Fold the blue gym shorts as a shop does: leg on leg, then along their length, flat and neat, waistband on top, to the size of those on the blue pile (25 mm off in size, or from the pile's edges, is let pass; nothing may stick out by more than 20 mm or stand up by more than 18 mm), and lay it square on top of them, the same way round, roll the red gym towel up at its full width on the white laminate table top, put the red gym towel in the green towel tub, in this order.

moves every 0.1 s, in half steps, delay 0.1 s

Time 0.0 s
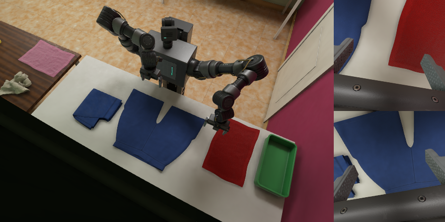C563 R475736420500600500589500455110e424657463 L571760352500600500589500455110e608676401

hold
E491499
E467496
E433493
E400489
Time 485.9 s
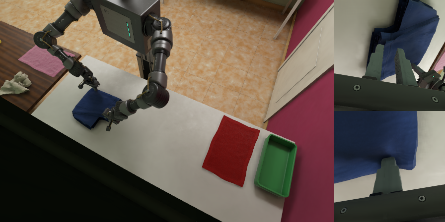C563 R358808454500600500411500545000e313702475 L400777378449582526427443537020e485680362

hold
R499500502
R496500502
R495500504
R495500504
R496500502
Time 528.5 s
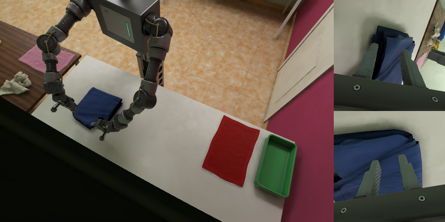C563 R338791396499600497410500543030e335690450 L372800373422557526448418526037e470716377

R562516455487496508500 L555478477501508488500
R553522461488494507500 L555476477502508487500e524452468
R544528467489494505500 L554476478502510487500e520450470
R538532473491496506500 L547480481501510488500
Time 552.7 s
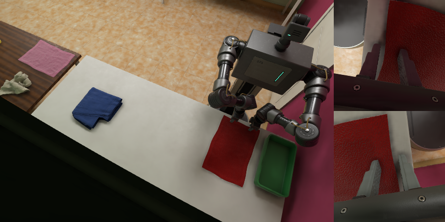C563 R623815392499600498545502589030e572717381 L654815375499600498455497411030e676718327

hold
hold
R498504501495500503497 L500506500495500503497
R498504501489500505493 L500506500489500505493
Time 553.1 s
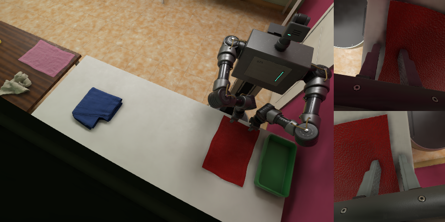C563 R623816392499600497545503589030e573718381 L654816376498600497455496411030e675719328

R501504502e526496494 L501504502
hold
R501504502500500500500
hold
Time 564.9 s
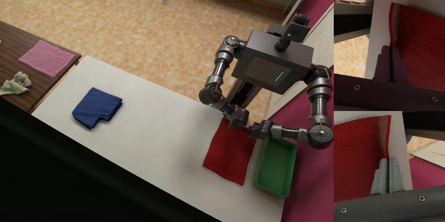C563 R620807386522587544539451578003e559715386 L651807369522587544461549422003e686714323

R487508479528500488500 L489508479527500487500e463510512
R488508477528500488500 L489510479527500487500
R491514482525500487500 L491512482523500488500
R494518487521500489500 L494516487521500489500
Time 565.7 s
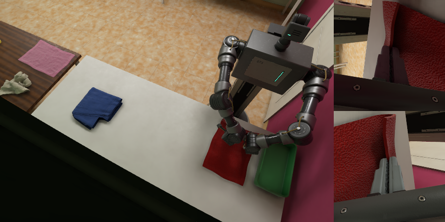C563 R616812379534564569529423557003e578724380 L648812362534565568471576442003e669722331

R501500502
hold
L500500500
hold
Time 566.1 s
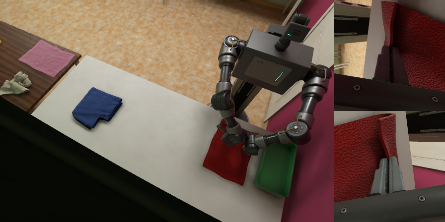C563 R616812379534564569529423557003e578725380 L648812362534564568471576442003e669722332

hold
hold
R501498502500500500510 L501498502500500500507
R501496502500500500517 L501496502500500500517
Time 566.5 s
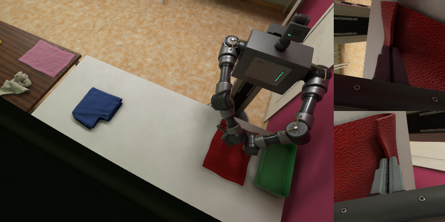C563 R616812379534564569529423557003e578724380 L648812362534565568471576442003e669722331

R501496502 L502496504
R502496504 L502496504
R502498504498500501500
R500498500496500502500 L500498500496500502500
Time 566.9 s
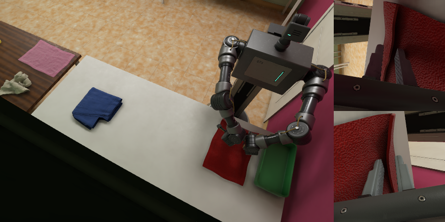C563 R616812380534564568529423558020e577724381 L648812363534565568471576442020e669722331

R498500496495500503500 L498500496495500503500
R497500495495500503500 L496500493493500504500
R496500493495500503500 L496500493495500503503
R496500493495500503503 L496500493495500503503e504486498
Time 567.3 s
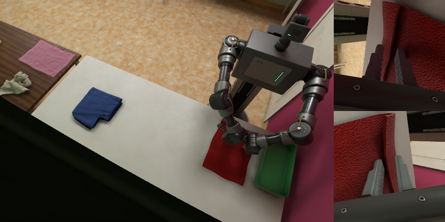C563 R616812379533568566530426560020e575723381 L647812362533568566470573439020e671721330

R497500495495500503500 L497500495496500502503
hold
hold
hold
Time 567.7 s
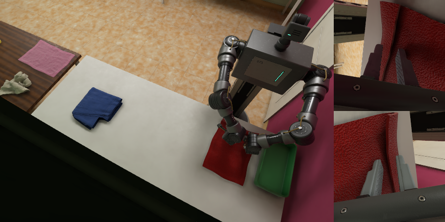C563 R616812378532570564531428562023e574722381 L647812361532569564469572438023e671719330

hold
hold
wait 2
R500490504487500506505 L504490503486500507505
R499482507473500513508 L506482504471500514508
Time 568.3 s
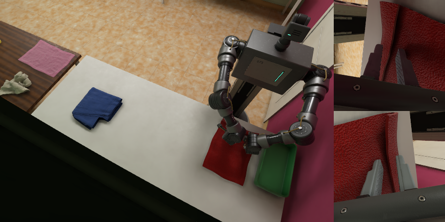C563 R616812378532570564532429563023e572722382 L647812361532570564469572438023e673718329

R499482512464500518500e428464521 L507482505464500518500
R504490516464500518503e445468521 L510490511464500518500
R505494518464500518500 L511494513464500518500
R504496516464500518500 L511496513464500518505
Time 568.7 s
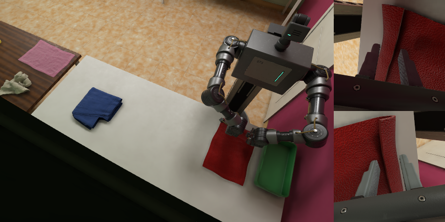C563 R616809381522586545539450577034e560715385 L649809363523587545461550423031e685712323

R505496518465500515500 L512496514466500517500
R505496518465500515500 L512498514466500517500
R504500516466500517500 L509502513466500517500
R504506513468500516503 L506506513468500516500
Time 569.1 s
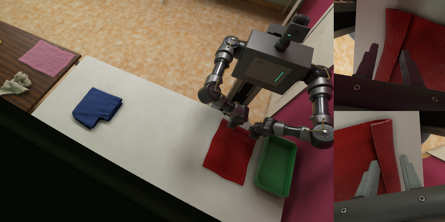C563 R617808384511597522544476587034e558712386 L651808365511597522457524413036e688709322

R504510513470500515500 L507508510470500515500
R505512511471500514500 L507510510471500514500e465502511
R504516507480500510500 L504516507480500510500e469506509
R503520505489500505500 L502520504489500505500e481516507
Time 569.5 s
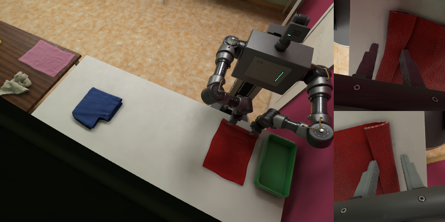C563 R618810387501600501545499589037e564713383 L653810368501600501455501411036e682710324

R499522503495500503500 L501522502495500503500
R500520500 L500520500
R500512500498500501500 L500512500498502501500
hold
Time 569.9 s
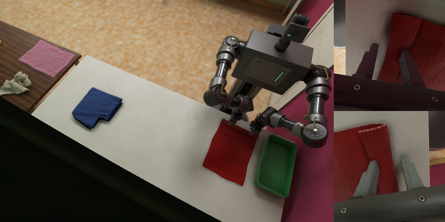C563 R618814387499600497545503589037e565716383 L653814368499600497455497411036e681713325

hold
R500500500
hold
hold
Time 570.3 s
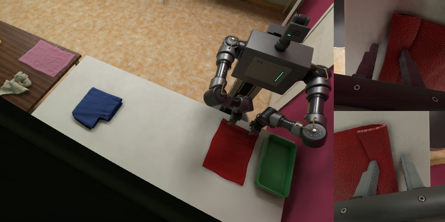C563 R618814387499600497545503589037e566716383 L653815368499600497455497411036e681714325

hold
R499500498500500500493 L499502498500498500494
R497502495500500500486 L497502495500498500487
R496502493 L496502493500500500500
R497502495500500500493 L496500493500500500485
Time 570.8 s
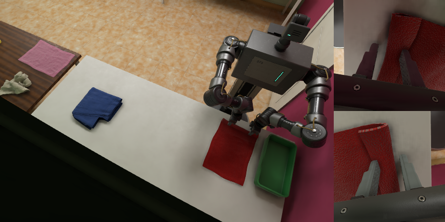C563 R617815386499600497545503589023e565717383 L652815367499600497455497411027e681714325

R498500496 L498500496
R499500498502500499494 L499500498502500499494
R499500498 L499500498
R499500498502500499497 L499500498502500499497
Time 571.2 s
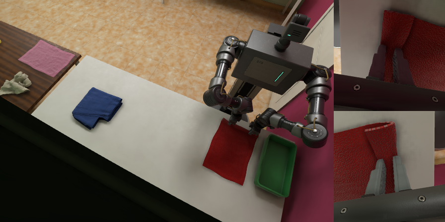C563 R617815386499600498545503589013e565716383 L652815366499600498455497411013e682714325

R499500498502500499500 L499500498502500499500
R499500498504500498497 L499502498502500499497
R499500498e500492500 L499502498502500499500
R499500498504500498495e498494501 L499500498504500498495
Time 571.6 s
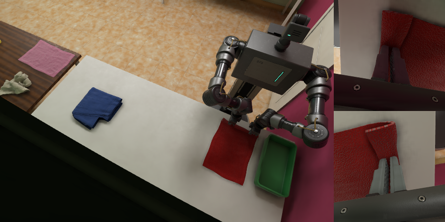C563 R617815385500600499545501589005e564716384 L652815366500600499455499411005e682714324

R499500498504500498500 L499500498505500497500
R500500500507500496500 L500500500507500496500
hold
hold
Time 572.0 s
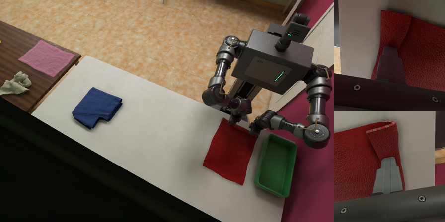C563 R617815385502600503545497589000e563716384 L652815366502600503455503411000e684714324

hold
hold
R498500496504500498500 L498500496504500498500
R496500491507500496500 L496500491507500496500
R494502487509500496500 L495502489509500496500
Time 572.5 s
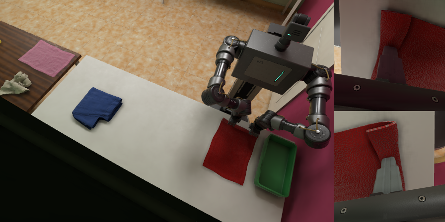C563 R617815385502600504545496589000e562716384 L652815366502600504455504411000e684714324

R495502489509500496510 L495502489509500496510
R497500495511500495509 L498500496511500495509
R501500502513500494514 L501500502513500494514
R503500505513500494500 L503500505513500494500
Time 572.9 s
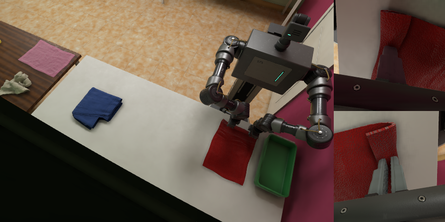C563 R616815383506599512545487589008e559716386 L651815364506599511456513411008e687714323

R504500507513500494515 L504500507513500494513
R504498507 L504500509
R504500509504500498510 L505500511504500498523
R504500512 L505500511
